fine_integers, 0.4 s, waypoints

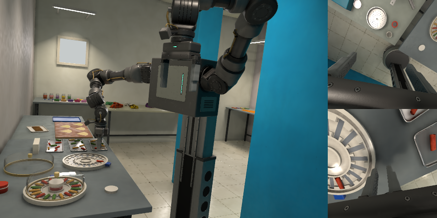R 295 -396 60, 0 0 -100, -59 -80 0, 20. L 488 403 486, 0 0 -100, 0 -100 0, 110. Base. Camera 1010 930 509, -67 -73 -13, -75 66 9
29491,-39643,6034,29829,-9836,58,2009,48839,40340,48619,31409,-13,-11,11000,0,0,0

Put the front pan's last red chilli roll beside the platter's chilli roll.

23999,-51210,4748,30224,-8644,11,2009,48826,40343,48599,31413,-14,-9,11000,-3,0,1
